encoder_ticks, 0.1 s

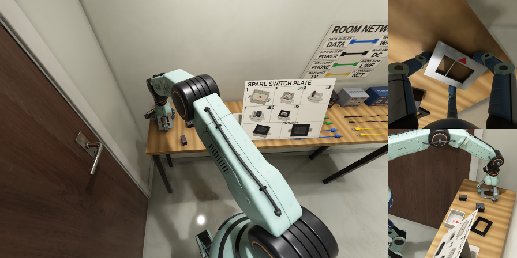R joints -8 60 56 -1 57 17, 640 96 15, 0 0 -100, 99 -15 0, 92, tips 0 -55 147, 47 27 147, -46 26 147. Torso joints 289. Base. Camera 40 180 712, 56 -24 -79, -40 -92 0
1954,2733,2690,2034,2691,2245,92,0,-55,147,47,27,147,-46,26,147,289,0,0,2048

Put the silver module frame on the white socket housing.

1954,2734,2690,2034,2691,2245,75,0,-50,146,39,23,146,-38,22,146,289,0,0,2048
